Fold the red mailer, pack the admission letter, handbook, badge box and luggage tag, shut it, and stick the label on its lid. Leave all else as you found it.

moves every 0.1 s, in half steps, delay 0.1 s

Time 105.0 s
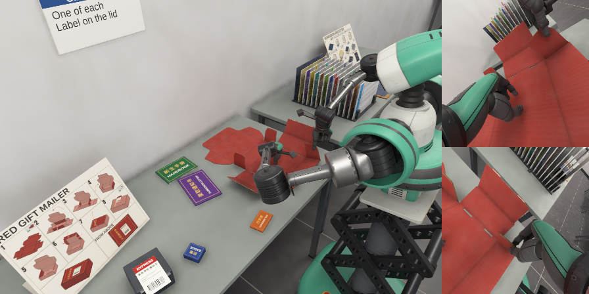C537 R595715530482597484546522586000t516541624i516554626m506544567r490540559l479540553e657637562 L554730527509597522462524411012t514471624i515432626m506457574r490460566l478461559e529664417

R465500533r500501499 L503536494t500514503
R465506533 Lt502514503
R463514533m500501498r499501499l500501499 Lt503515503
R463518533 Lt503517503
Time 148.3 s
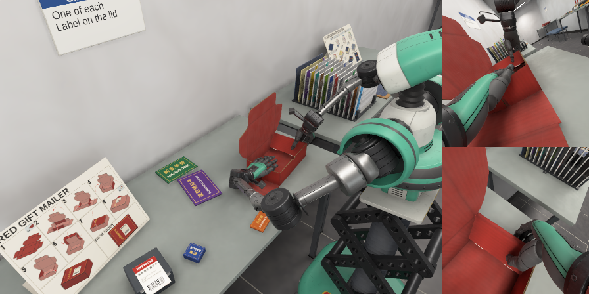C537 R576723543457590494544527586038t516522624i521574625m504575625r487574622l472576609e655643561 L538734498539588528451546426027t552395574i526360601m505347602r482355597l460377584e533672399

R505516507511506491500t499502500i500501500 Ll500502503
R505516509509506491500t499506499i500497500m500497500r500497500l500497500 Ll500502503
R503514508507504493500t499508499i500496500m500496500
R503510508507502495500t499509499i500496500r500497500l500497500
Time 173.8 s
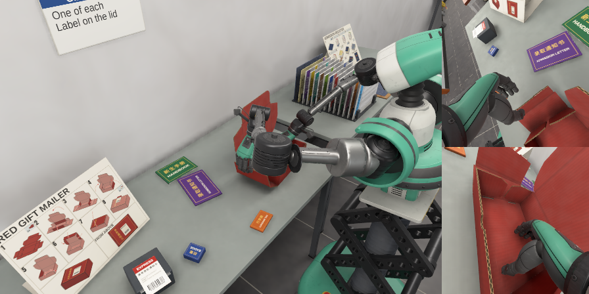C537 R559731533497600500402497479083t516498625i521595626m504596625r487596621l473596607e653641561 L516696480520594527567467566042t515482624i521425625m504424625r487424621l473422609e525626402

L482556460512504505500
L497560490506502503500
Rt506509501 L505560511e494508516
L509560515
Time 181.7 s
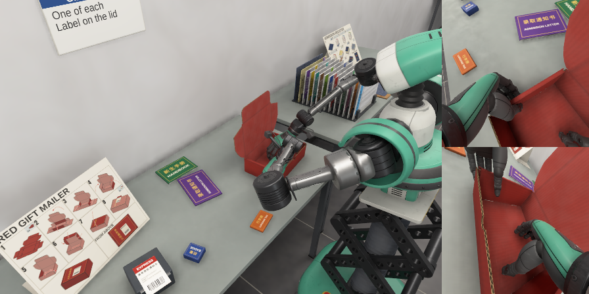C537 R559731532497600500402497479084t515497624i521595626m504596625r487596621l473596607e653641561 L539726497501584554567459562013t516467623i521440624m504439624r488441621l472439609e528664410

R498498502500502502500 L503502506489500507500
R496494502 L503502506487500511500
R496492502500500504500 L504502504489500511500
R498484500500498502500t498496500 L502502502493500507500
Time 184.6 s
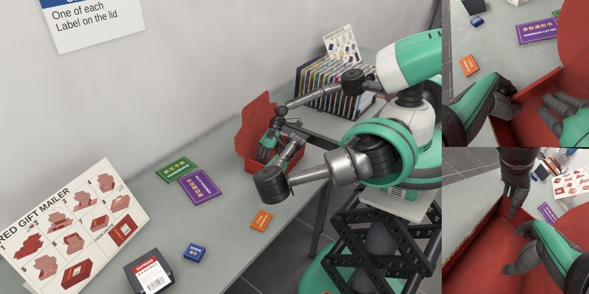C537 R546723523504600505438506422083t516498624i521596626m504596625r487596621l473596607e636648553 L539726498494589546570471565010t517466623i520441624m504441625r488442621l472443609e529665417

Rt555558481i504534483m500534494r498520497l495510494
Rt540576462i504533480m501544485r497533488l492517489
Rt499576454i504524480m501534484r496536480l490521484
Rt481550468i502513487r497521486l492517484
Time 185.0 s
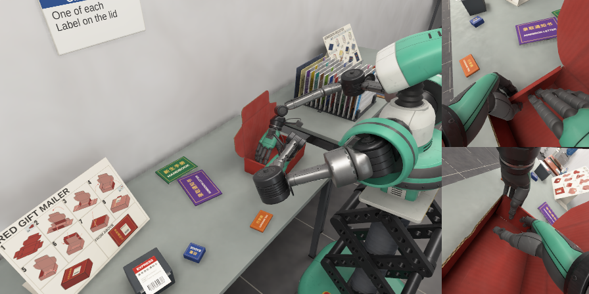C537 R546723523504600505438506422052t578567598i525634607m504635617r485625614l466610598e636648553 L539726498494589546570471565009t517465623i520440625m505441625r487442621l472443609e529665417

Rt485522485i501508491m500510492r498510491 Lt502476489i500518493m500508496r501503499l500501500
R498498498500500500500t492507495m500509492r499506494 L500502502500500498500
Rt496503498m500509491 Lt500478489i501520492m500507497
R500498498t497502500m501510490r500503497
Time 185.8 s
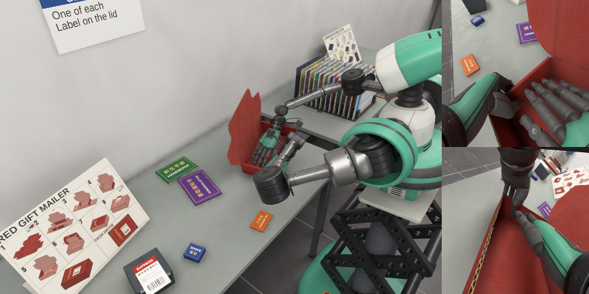C537 R546723524504600505438507422030t555604574i527643597m504654602r482645598l460620588e636648553 L539727497495589545569471566003t520459622i522440625m505444624r488445620l472444609e529665417

R514500519m501504494 L500498502489500505500
R514498521m500500499 L502500502487502507500
R514500517m499498503 L502500504487502507500t497481492i498518493m500506498
R513500515 L502500502489500507500t497483493i498515494m500504499
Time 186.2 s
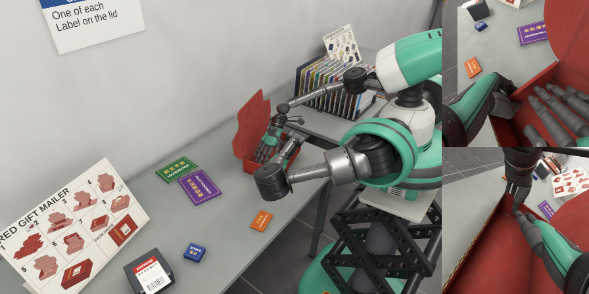C537 R549723527504600505438506422030t555604574i527643597m505655600r482645598l460621588e639647554 L539726498493592538570477568004t519462623i522442625m505444623r488445620l472444609e529665421

R509502511m500499500 L500500500489500505500t498478490i498516493m500505498
L500500500494500503500t499475488i499517492r500501500
Rm500499500
R500498500 Lt498481492i499514494m500503498
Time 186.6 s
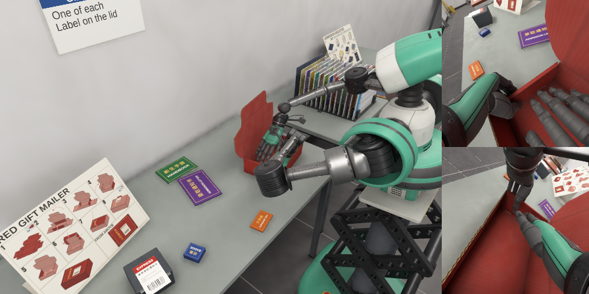C537 R550723529504600505438506422030t555604574i527643597m505653601r482645598l460621588e641648555 L539726498490594532570484569004t518462623i522442625m505444624r488446620l472444609e530665425

hold
Lt498478490i498516493m500505498
Lt497484494i500513495m500503499
R500498500 Li500513495
R502480500491498507500 L500502500
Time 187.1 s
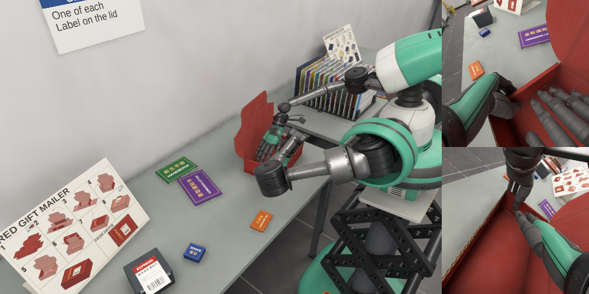C537 R550723529504600505438507422029t555604574i527643597m504653601r482645598l460621588e641648555 L539726498489594533570484569004t517462623i520442625m504444624r488446620l472444609e530665425

R502460502481496514500 L498502502t498481492i499514494m500504499
R496456500474496520500 Lt499477490i499516494
R485466490472496521500 Lt499475488i499517492m500505498r500501500
R468486475472496521500e495538491 Li499518492
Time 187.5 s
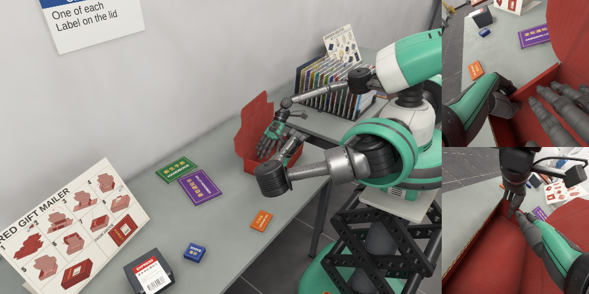C537 R550716528494599492440490421029t555604574i527643597m504653601r482645598l460621588e646652557 L539726498489594533570484569004t517462623i521442625m504444624r488446620l472444609e530665425

R453506463472496519500l500499501e476546478 Lt499474488i499520492m501507498l500502500
R446516455472496519500e463556466 Lr500502500
R448520457474496520500l500502497e462558460
R464532472483498514500e471548465
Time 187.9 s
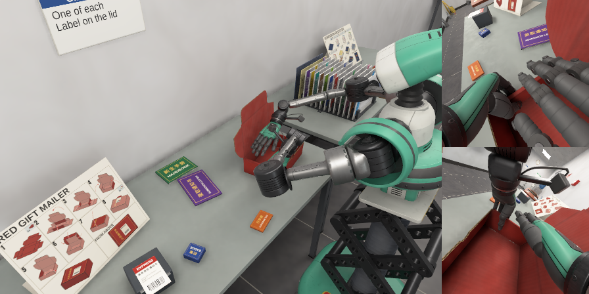C537 R541716521482595474445469423029t555604574i527643597m504653601r482645598l461619590e642659553 L539726498489594533570484569004t516462623i517443625m504444624r487446621l472445609e530665425

R485548489e482536474 Li503520491r501502499
R498550498l499503496
R502544500 Li500519491m500506497
R500538500 Lt498472487i496516493
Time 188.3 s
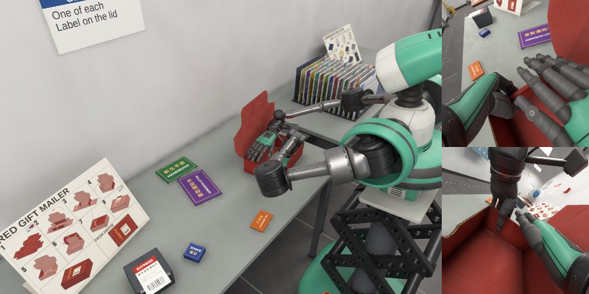C537 R536724517477591467448459425029t555604574i527643597m504653601r482645598l461620589e637667547 L539726498489594532570484569004t518463623i524444625m505445624r488447621l472446609e530666425

R500536500
R500532500 L500506498i499517492
R502532500 L500510498
R502534500 L500514498
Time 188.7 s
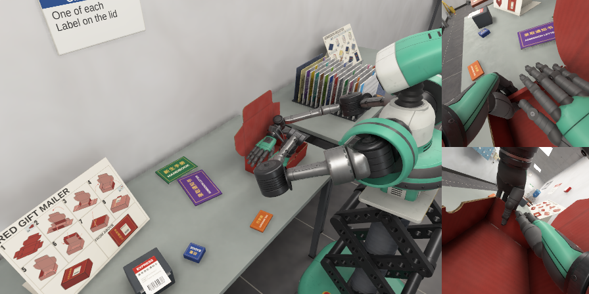C537 R536730518476591466448459425029t555604574i527643597m504653601r482645598l460623585e636671544 L539726498489594533571484569004t516463623i520444625m504444624r488446621l472446609e530665425

R502536500l500498501 L502518498i502518491
R502536498l500496504 L502522498
R504536500i500499502r500499501l500496505 L502524498
R504536500m500499502r500498502l500495505 L502524498t503471487i504514495r500502499
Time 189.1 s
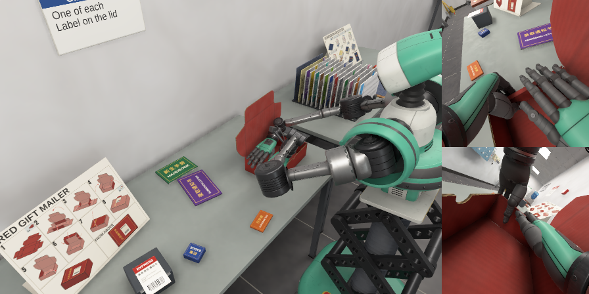C537 R536733517473590466449456426031t555604574i527646593m504653601r482647595l460627580e636673542 L539727498488594533571484569003t516463623i516445624m504445624r488446621l472446609e530666425

Rm500499502r500497503l500495505
Ri501496506m500499502r500496504l500494506
Ri501495507l500494505
Ri501493508m501497503r501497503
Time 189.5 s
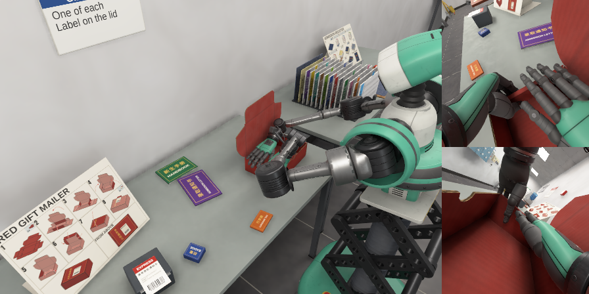C537 R536733517471589465450455427033t555604574i526649590m504655600r482646596l460627580e636674542 L539727498488594533571484569004t518463624i522445625m505445624r488446620l472446609e530666425

Ri501492510m501497504r501497504
Ri501492510m501496504l500495505 Lt500477490i498511495m500505498r500501500
Ri501490512m501496505r501495506l500495506 L498512502t500491497i499504498m500502499
Ri501491510r501497504l500494507 L498504500500500500500t500501500i500499500m500499500r500499500
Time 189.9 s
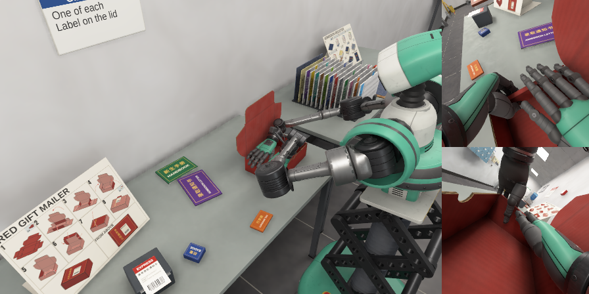C537 R536733517472589464449455427033t555604574i526647592m504655600r482646595l459626579e635674542 L539727498488593534571484569004t519464624i522445624m505445624r488446621l472446609e530666425

Ri501490511r501497505 L498502500t500501500m500499500l500498500
Ri501490511m500496505l500494508 L498502502t500501500i501498500m500498500r500498500l500497500
Rl500494508 L498490502t499501500i501498500m500498500r500497500l500497500
R506532503i501491510m500496505r501493508l500493508 L498474502t499505500i500495500m500495500r500493500l500494500e494484501
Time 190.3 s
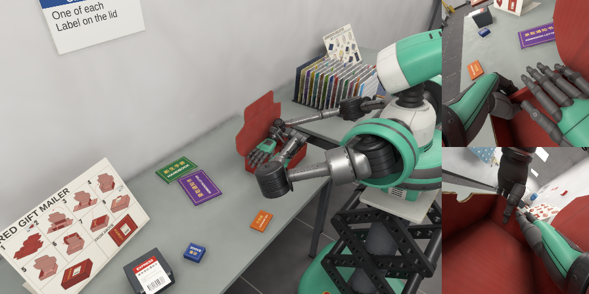C537 R536733517472589464450454427031t555604574i527645594m505654601r482648593l460625580e635674542 L539727498488593534571484569008t519466624i523443625m505443624r488445621l472444609e530666424

R506514503i501491510l500493508 L496464502t498512500i499489501m500489501r500491500l500488500
R506490503i501490511m500497503l500493508e502474518 L496464504t497512500i499488501m500488501r500487501l500485500
R504470502l500493508e506466525 L496466502t498507500i499492500m500491501r500490501l500489500
R502450502i500494506r500499500l500493508e507462527 L498460502t498502500i499496500l500494500
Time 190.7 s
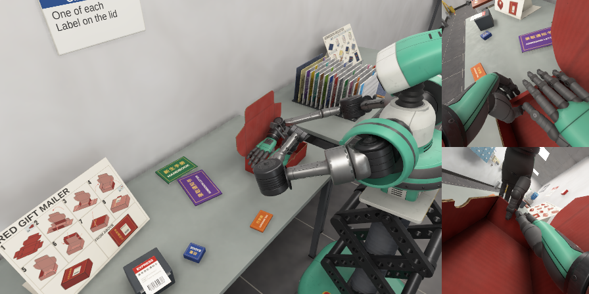C537 R536731517474590465449456426027t555604574i527641600m505651605r483643600l460622585e636672544 L539721498488593534571484569029t517476624i522432625m504433625r488434621l472432610e529663424

R502424500i499496504m500502497r499502497 L502442500
R500404498i499505495m500503497r499503496l500503497 L502422500r500499500
R502430498i500508491l500506494 L502440500
R500470500i500508491r500502499l500506494 L500476500e496486502
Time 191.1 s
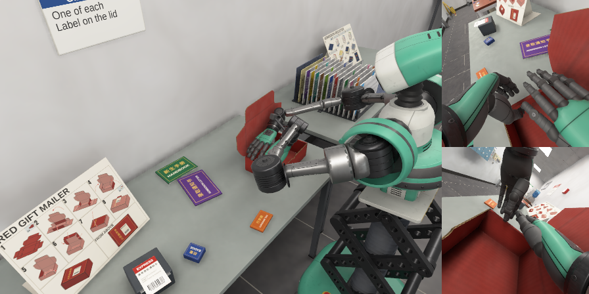C537 R536717518476591467448459425025t555604574i527635606m505652603r482643599l460617591e639664550 L539709498488593534571484569035t515478624i521428625m504429625r488428622l472426610e528659424

R500498500r500501500
hold
hold
hold
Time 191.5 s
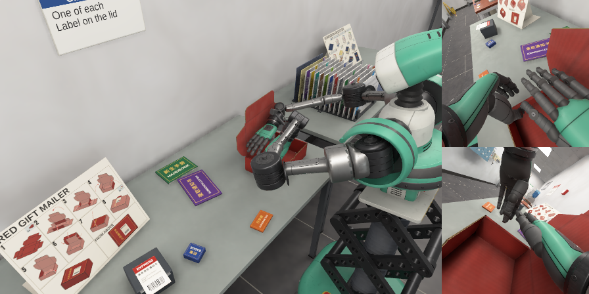C537 R536713518477591467447460425029t555604574i527643597m505654602r482645598l460623585e639663551 L539706498488593534571484569035t515478624i521428625m504429625r488428622l472426610e527658425

L502500498
R502500500 L504500496
hold
hold
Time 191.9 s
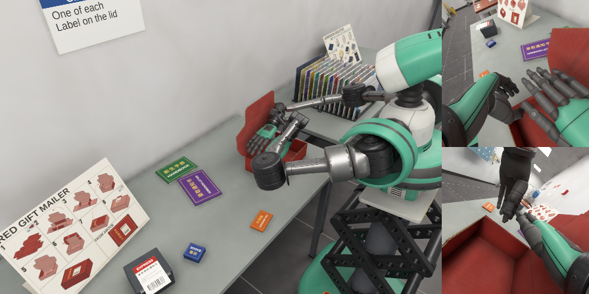C537 R537713518477591467447460425029t555604574i527643597m505654602r482645598l460623585e639663551 L539706498488593534571484569035t515478624i521428625m504429625r488428622l472426610e527658425

hold
R534494523503512494500e543482528 L498500498498514502500
R568486547505526488500e585464552 L496498496496530504500
R588480563507532487500e607454557 L496494496494538503500
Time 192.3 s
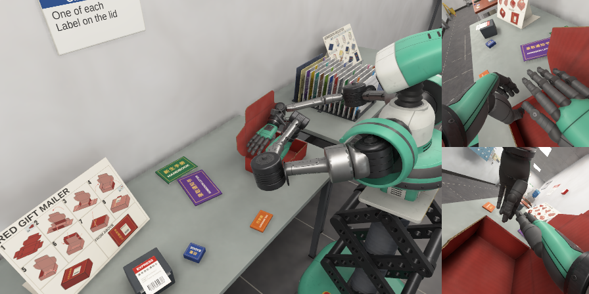C537 R539713519477592468445461426029t555604574i527643597m505654602r482645598l460623585e642662553 L539706497489594534573484567035t515478624i521428625m504429625r488428622l472426610e527657424

R589482559505532486500e602454542 L496494496494540503500
R585482560506532484500 L494496495493540505500
R583482558506532484500 L494496495493538505500
R583482558506532484500 L494496495494538503500
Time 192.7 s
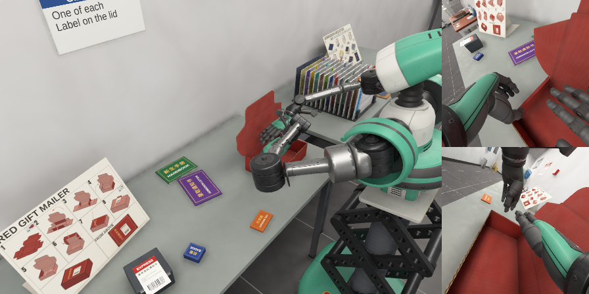C537 R559709534480596479424471442029t555604574i527643597m505654602r482645598l460623585e669650563 L538705497496595531591490541035t515478624i521428625m504429625r488428622l472426610e525653417

R585484560506532484500e592456505 L494494495494538503500
R585482560506532484500e587456498 L495494493493538505500
R585482560508530485500e583460492 L493494491495538506500
R583482560508530485500e582470486 L489496489496538504500
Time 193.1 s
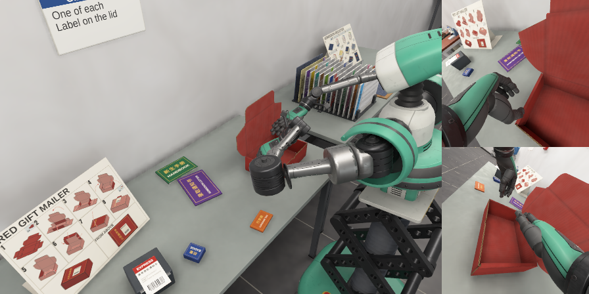C537 R574706545485598486411480458029t555604574i527643597m505654602r482645598l460623585e683643563 L538704496500596528598494519035t515478624i521428625m504429625r488428622l472426610e525651412

R583482560506532484500e576478481 L487496487494538503500
R583484560506532484500e579486475 L485494485494538503500
R585484560506532484500e571492473 L482494482494538503500
R583482560508532485500 L478492480496538504500
